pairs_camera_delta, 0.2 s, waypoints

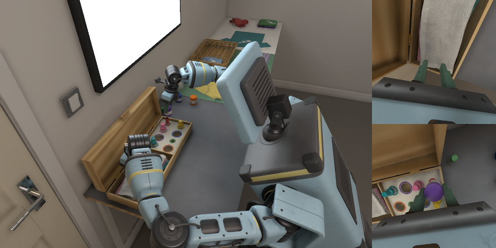R -97 -83 1297, -18 71 68, 35 -60 72, 41. L -204 213 970, -21 69 69, 91 39 -11, 31. Base. Camera 899, -2 -77 -64

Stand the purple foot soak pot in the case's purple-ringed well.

R: position x=-19 y=+30 z=-36 rotation rx=-0.1 ry=-0.1 rz=+0.1 grip=-4 | L: position x=+0 y=+0 z=+0 | base forward=+0 left=+0 turn_left=+0.0
